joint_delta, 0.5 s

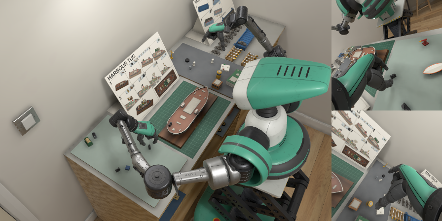R joints 61 68 -5 118 73 -105 29, 468 -346 255, 1 1 -100, 100 -1 1, 72, tips 15 -12 123, 15 105 124, 6 44 74, -9 40 66, -21 39 60. L joints 97 50 -86 81 126 -100 -102, 484 213 49, -5 -3 -100, 73 68 -6, 18, tips 15 -23 124, 15 -70 125, 7 -43 74, -10 -40 66, -21 -39 59. Torso joints 171. Base. Camera 26 771 1155, 35 -53 -77, -84 -55 0

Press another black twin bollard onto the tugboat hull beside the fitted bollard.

R500500500500500500500499t500500500i500500501m500500501r500500500l500500500 L484501497504485513487492t500494500i500504500m500500500r500500500l501500500
